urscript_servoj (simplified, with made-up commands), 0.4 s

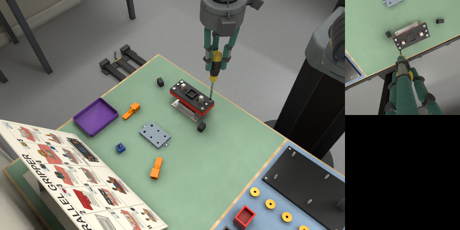R joints -7 69 11 116 -16 61 -96, 360 -243 238, 1 0 -100, 30 -95 1, 31. Torso joints 754. Base. Camera 840 80 809, -40 -41 -82, -69 73 -3
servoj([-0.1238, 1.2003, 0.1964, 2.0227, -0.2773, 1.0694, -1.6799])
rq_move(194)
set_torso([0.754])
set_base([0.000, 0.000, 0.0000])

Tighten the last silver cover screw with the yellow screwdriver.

servoj([-0.1820, 1.2676, 0.2454, 1.9692, -0.2865, 1.0902, -0.7110])
rq_move(211)
set_base([0.000, 0.000, -0.0001])
